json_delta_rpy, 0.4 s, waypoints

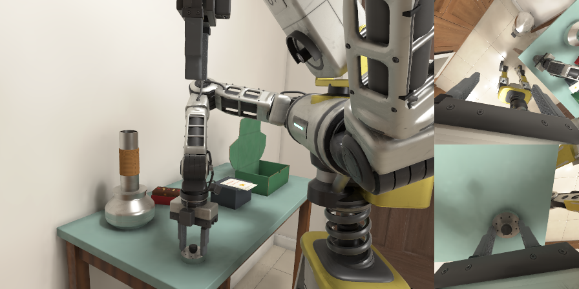R 329 -85 30, 0 0 -100, -92 38 0, 48. L 305 153 454, 0 0 -100, 0 -100 0, 110. Base. Camera 264 613 440, 2 -98 -20, -100 -3 3

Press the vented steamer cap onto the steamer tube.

{"right": {"position": {"x": -0.1, "y": 0.0, "z": 0.3}, "rotation": {"roll": 0.0, "pitch": 0.1, "yaw": 0.0}, "grip": 0.08}, "left": {"position": {"x": 0.2, "y": 0.1, "z": -0.1}}, "base": {"forward": 0.0, "left": -0.1, "turn_left": 0.0}}
